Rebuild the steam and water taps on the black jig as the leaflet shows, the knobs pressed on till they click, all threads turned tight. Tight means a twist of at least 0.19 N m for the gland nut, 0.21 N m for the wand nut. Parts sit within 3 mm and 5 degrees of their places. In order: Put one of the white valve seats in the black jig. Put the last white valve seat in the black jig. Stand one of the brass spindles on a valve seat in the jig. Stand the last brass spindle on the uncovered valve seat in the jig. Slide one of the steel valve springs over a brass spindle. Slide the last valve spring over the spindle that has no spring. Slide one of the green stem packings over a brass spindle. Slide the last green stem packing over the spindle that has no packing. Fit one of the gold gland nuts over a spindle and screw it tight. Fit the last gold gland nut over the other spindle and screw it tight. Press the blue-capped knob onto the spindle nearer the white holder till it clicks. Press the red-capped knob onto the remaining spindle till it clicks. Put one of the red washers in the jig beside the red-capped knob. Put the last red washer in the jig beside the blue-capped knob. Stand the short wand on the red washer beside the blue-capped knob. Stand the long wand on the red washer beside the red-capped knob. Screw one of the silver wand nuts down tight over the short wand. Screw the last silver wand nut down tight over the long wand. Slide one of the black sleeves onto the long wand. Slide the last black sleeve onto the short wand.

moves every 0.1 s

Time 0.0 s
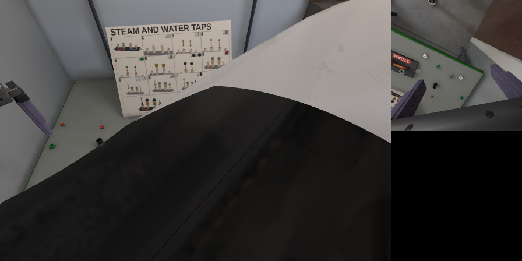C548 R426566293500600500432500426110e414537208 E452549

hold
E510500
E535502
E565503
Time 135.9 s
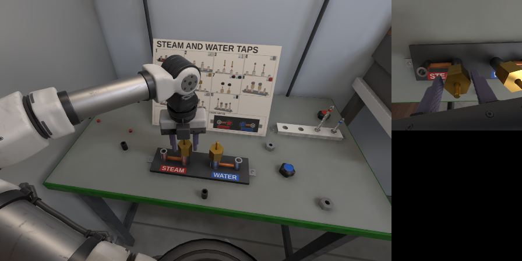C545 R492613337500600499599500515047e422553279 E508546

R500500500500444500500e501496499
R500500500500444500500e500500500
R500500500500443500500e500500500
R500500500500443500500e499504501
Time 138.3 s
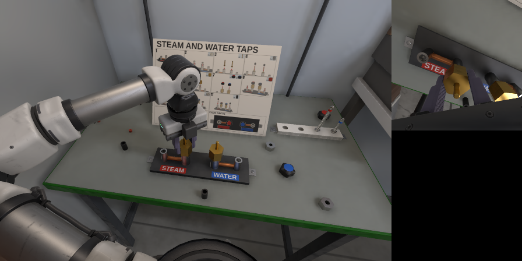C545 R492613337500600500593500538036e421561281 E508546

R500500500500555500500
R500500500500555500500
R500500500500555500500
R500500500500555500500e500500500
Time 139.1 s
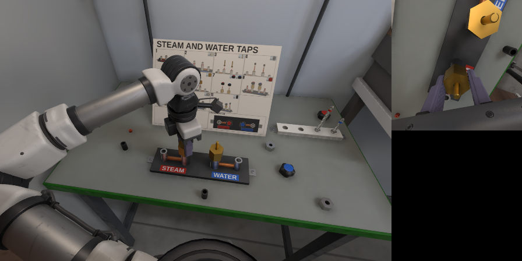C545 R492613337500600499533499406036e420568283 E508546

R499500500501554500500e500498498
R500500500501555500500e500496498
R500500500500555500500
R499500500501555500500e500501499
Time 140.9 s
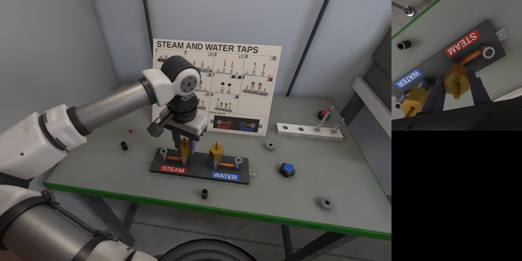C545 R492613337500600500413500548037e420568283 E508546

hold
hold
hold
R500500500500496500500
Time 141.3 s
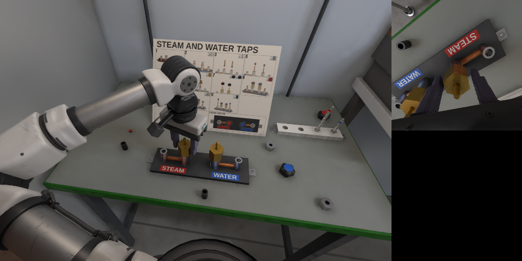C545 R492613337500600500412500548047e420568283 E508546

R500500500500477500500
R500500500500456500500
R500500500500446500500
R500500500500444500500e502478493
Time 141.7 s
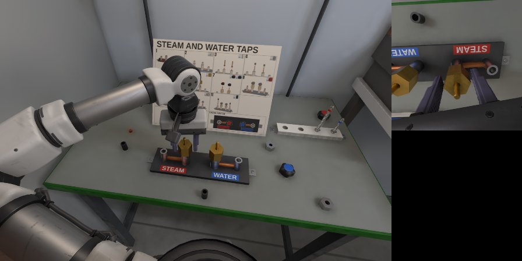C545 R492613337500600500401500487047e420563282 E508546

R500500500500443500500
R500499500500443500500
R500499500500444500500
R500500500500444500500
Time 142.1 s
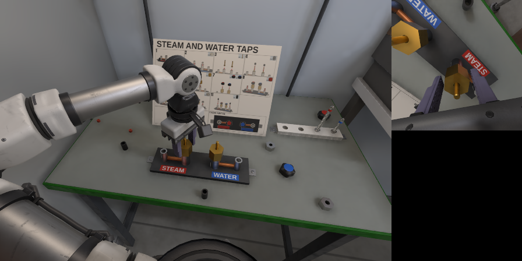C545 R492613337500600499443499418047e422554279 E508546

R500500500501443500500e501495498
R500500500501443499500e499501498
R500500500500444499500e498505500
R499500500500443500500
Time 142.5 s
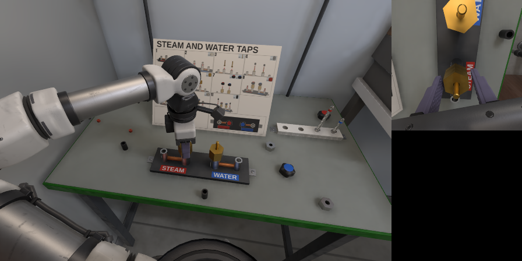C545 R492613337500600500523500403047e422552279 E508546

R500500500500443500500e500501501
R500500500500443500500e500501501
R500500500500444500500e499506502
R500500500500444500500
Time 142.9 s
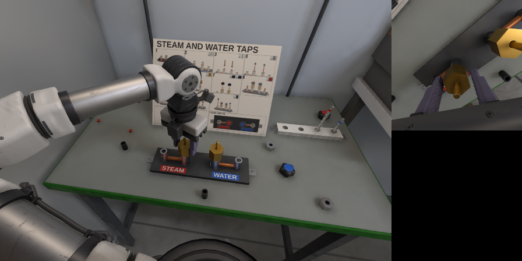C545 R492613337500600499588500452047e422552279 E508546

R500500500500443499500e500500499
R500500500500443500500e499501500
R500500500500444500500e499503501
R500500500500444500500e500500500
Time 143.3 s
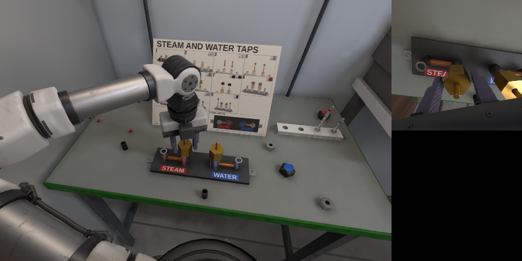C545 R492613337500600499595500532047e422552279 E508546

R500500500500443500500e501496499
R500500500500443500500e500500500
R500500500500443500500e500500500
R500500500500445500500e499504501
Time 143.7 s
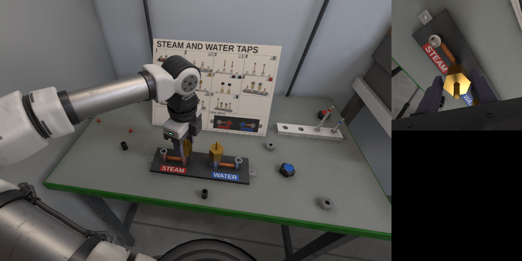C545 R492613337500600500539500592047e422552279 E508546

R500500500500454500500
R500500500500466500500
R500500500500481500500e501495499
hold
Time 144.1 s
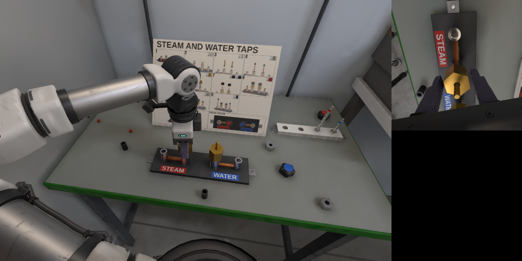C545 R492613337500600500498500600047e423550278 E508546

hold
R500500500500500500482
hold
hold
hold
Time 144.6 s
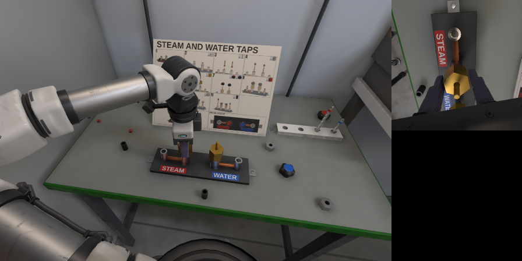C545 R492613337500600500498500600037e423551278 E508546

hold
hold
R500500500500504500500
R500500500500523500500
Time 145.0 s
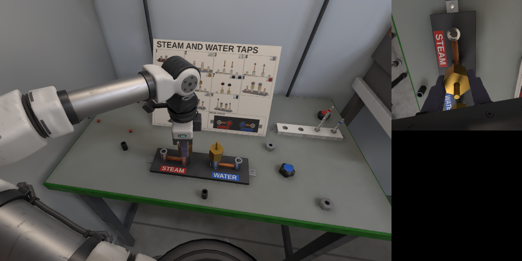C545 R492613337500600500504500600036e422551278 E508546

R500500500500543500490
R500500500500552500500
R500500500500554500500
R500500500500555500500e497523507
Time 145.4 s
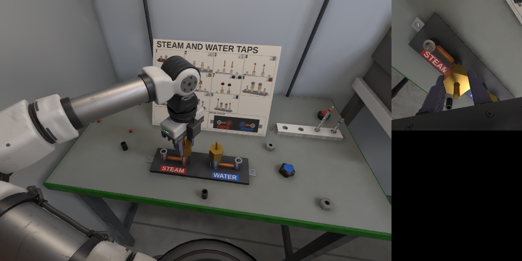C545 R492613337500600499572500570036e421558280 E508546

R500500500500555500500
R500500500500555500500
R500500500500554500500
R500500500500554500500
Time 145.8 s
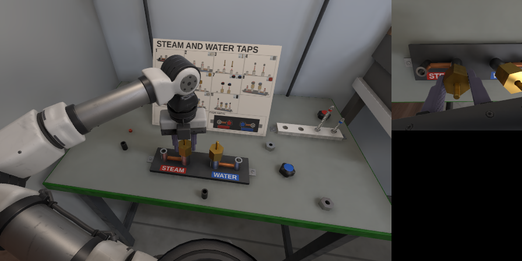C545 R492613337500600499600500497036e420566283 E508546

R500500500500555500500e499502500
R500500500500555500500
R500500500501555500500e500502500
R500500500501555500500e500496498
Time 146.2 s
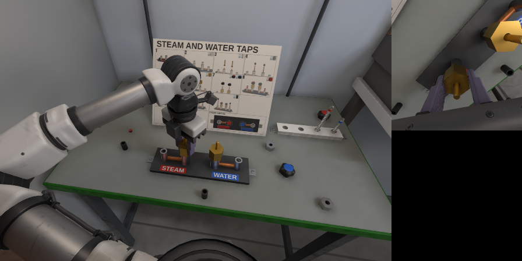C545 R492613337500600499566500425036e420568283 E508546

R500500500500555500500
R500500500500554500500e499503500
R500500500500554500500e500497499
R500500500500555500500
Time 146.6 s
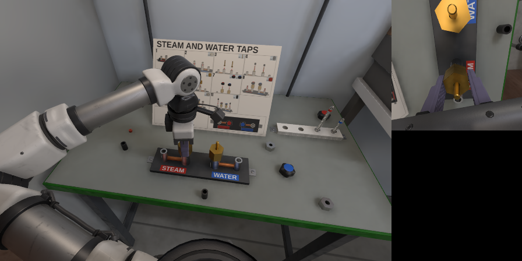C545 R492613337500600499493499400036e420568283 E508546

R500500500501555500500e499506500
R500500500500555500500e499497498
R500500500500555500500
R500500500500555500500e499503500
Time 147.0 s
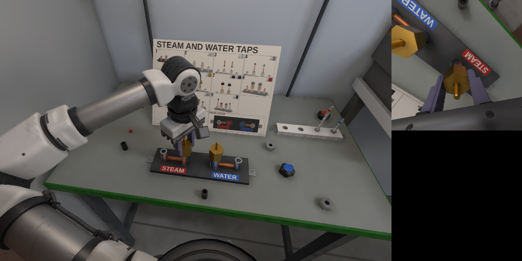C545 R492613337500600499423500437036e420569284 E508546

R500500500500555500500e499495497
R500500500500554500500
R500500500500554500500e498507500
R500500500500555500500e499497498
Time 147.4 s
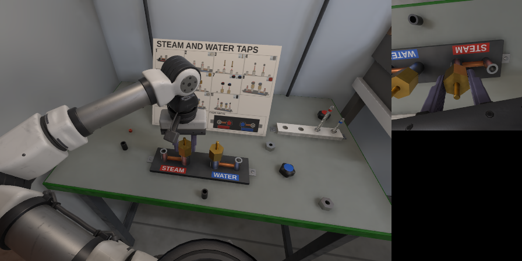C545 R492613337500600500401500512036e420569284 E508546

R500500500500551500500
R500500500500532500500
R500500500500513500500
hold
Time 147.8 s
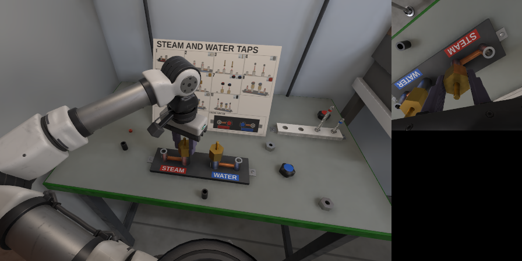C545 R492613337500600500413500549036e420569284 E508546

hold
R500500500500499500511
hold
hold
hold
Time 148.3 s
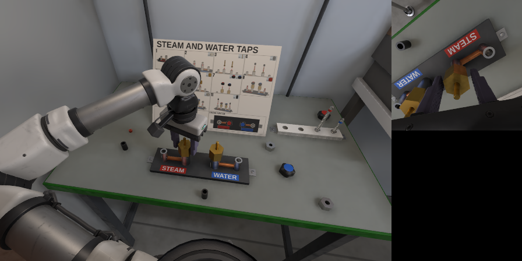C545 R492613337500600500413500548047e420570284 E508546

R500500500500496500500
R500500500500477500500
R500500500500456500500
R500500500500446500500e501480494
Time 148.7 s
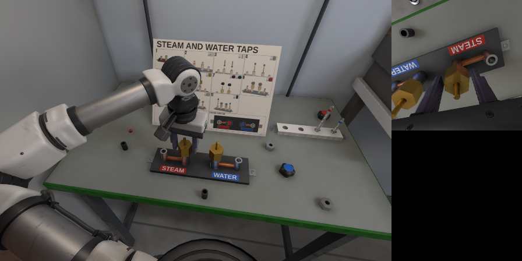C545 R492613337500600500402500518047e420567283 E508546

R500500500500444500500
R500500500500443500500
R500500500500443499500
R500500500501444499500
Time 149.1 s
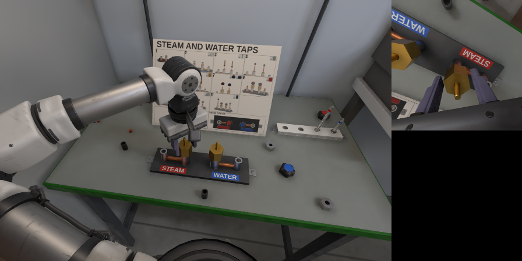C545 R492614337500600499421500439047e421558281 E508546

R500500500500444500500e505477493
R500500500500443500500e503486496
R499499500500443500500e501496499
R500500500500444500500e500497499
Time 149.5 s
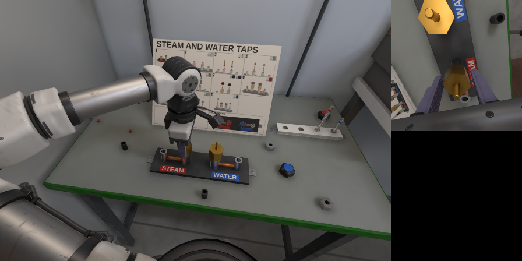C545 R492613337500600500492500400047e422552279 E508546

R500500500500444500500e500500500
R500500500500443500500e500500500
R500500500500443500500e499503501
R500500500500443500500
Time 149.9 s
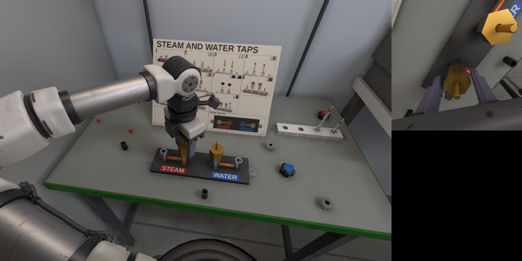C545 R492613337500600499569500427047e422552279 E508546

R500500500500444500500e499501499
R500500500500444500500e499501499
R500500500500443500500e498506501
R500500500500443500500e500498499
